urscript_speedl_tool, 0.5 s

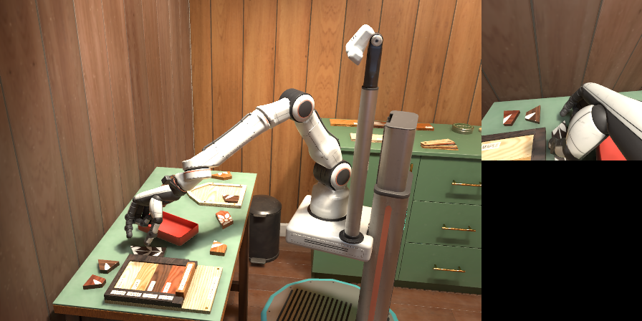R -322 801 1227, -26 86 -43, -83 2 55, 36, tips 21 27 177, 21 107 178, 9 62 105, -14 57 94, -31 56 84. Base. Camera 874, 0 40 92, 100 -1 0

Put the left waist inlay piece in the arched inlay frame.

speedl(in_tool([0.200, 0.033, 0.123, 0.28, 0.06, -0.50]), a=5)
rq_move(188)
set_thumb([0.000, 0.000, 0.000])
set_index([0.000, 0.000, 0.000])
set_middle([0.000, 0.000, 0.000])
set_ring([0.000, 0.000, 0.000])
set_little([0.000, 0.000, 0.000])
set_base([0.000, 0.000, 0.000])
